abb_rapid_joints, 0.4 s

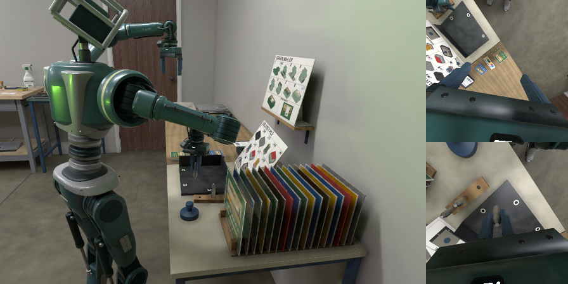R joints 65 55 -89 118 -112 80 -135, 366 -216 129, -1 0 -100, -33 94 0, 17. L joints 131 15 -113 66 -50 97 -134, 503 89 515, 0 0 -100, 0 100 0, 110. Torso joints 504. Base. Camera -432 -952 651, 73 59 -34, 64 -77 4
T_ROB_R: MoveAbsJ [64.8,55.4,-88.8,118.1,-111.6,79.9,-135.0], vmax, fine, tool0;
T_ROB_R: g_MoveTo 17.0;
T_ROB_L: MoveAbsJ [131.0,14.8,-113.3,66.3,-50.0,97.0,-134.3], vmax, fine, tool0;
T_ROB_L: g_MoveTo 110.0;
Set_torso [504.4];
Set_base [0.0,0.0,0.0];

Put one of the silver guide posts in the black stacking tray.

T_ROB_R: MoveAbsJ [67.9,33.4,-88.4,101.2,-109.8,83.3,-130.7], vmax, fine, tool0;
T_ROB_R: g_MoveTo 0.0;
T_ROB_L: MoveAbsJ [131.0,14.9,-113.3,66.4,-50.0,97.0,-134.3], vmax, fine, tool0;
Set_base [-0.1,0.1,0.0];
